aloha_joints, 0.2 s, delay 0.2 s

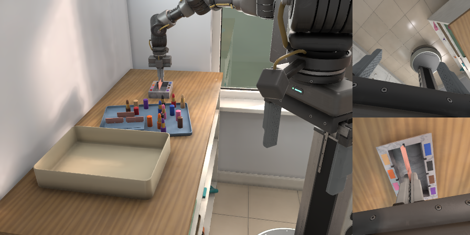R joints 83 82 -126 53 -53 23 11, 274 -805 929, 0 0 -100, -85 53 0, 2. L joints 132 35 -134 83 -78 35 129, 562 394 1259, 0 0 -100, 0 -100 0, 110. Torso joints 867. Base. Camera 868 658 1519, -37 -81 -46, -90 43 -3
[2.306, 0.610, -2.341, 1.450, -1.359, 0.613, 2.244, 1.00, 1.448, 1.437, -2.202, 0.929, -0.919, 0.407, 0.195, 0.02, 0.867, 0.000, 0.000, 0.000]

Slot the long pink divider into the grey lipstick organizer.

[2.306, 0.609, -2.341, 1.449, -1.358, 0.613, 2.244, 1.00, 1.412, 1.425, -2.205, 0.921, -0.880, 0.424, 0.216, 0.00, 0.867, 0.000, 0.000, 0.000]
